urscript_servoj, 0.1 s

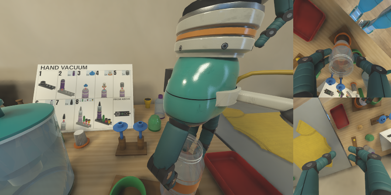R joints 111 80 -81 102 111 -95 -23, 449 -282 1108, 1 0 -100, 36 93 0, 30, tips 0 -24 145, 12 23 147, -12 23 147. L joints 110 23 -88 110 -87 74 -124, 301 -73 919, 3 1 -100, -60 80 -1, 50, tips 0 34 145, 12 -33 146, -12 -33 147. Torso joints 472. Base. Head -5 21. Camera 200 -9 1063, 93 -9 -35, -10 -100 0
servoj([1.9450, 1.3967, -1.4063, 1.7725, 1.9356, -1.6654, -0.3935]) # right
rq_move(195) # right
set_thumb([0.000, -0.024, 0.145]) # right
set_index([0.012, 0.023, 0.147]) # right
set_middle([-0.012, 0.023, 0.147]) # right
servoj([1.9214, 0.3984, -1.5392, 1.9233, -1.5170, 1.2996, -2.1630]) # left
rq_move(154) # left
set_thumb([0.000, 0.034, 0.145]) # left
set_index([0.012, -0.033, 0.146]) # left
set_middle([-0.012, -0.033, 0.147]) # left
set_torso([0.472])
set_base([0.000, 0.000, 0.0000])
set_head([-0.0957, 0.3616])

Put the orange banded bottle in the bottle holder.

set_thumb([0.000, -0.024, 0.146]) # right
servoj([1.9211, 0.3588, -1.5501, 1.9405, -1.5463, 1.2900, -2.1042]) # left
rq_move(184) # left
set_thumb([0.000, 0.017, 0.142]) # left
set_index([0.012, -0.021, 0.144]) # left
set_middle([-0.012, -0.020, 0.144]) # left
